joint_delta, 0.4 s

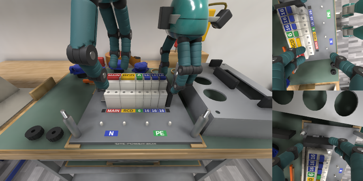R joints 111 49 -102 110 100 -64 -111, 414 -85 90, -1 1 -100, -99 -17 1, 60, tips 0 -40 145, 12 31 146, -12 45 146. L joints 117 46 -95 120 -80 69 -98, 353 40 139, 4 1 -100, -98 21 -3, 52, tips 0 35 145, 12 -34 147, -12 -34 147. Torso joints 470. Base. Head 0 37. Camera 194 0 214, 80 0 -60, 0 -100 0

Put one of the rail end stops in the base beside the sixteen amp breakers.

R507502504507499492483484t500510500i500498500m500485500 L500500500500500500500501t500500500i500500500m500500500 B500500500 E500499
